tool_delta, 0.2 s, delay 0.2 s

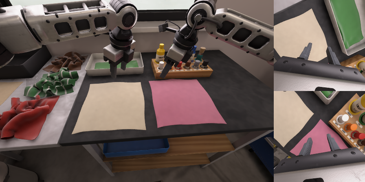R 117 263 379, -22 96 17, 49 -4 87, 50. L -74 263 379, -19 97 18, 55 -5 83, 50. Base. Head -8 45. Camera 367, 0 71 71, 100 0 0

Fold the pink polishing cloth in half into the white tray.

R419516497506488473500 L423516499506487470500 B500500500
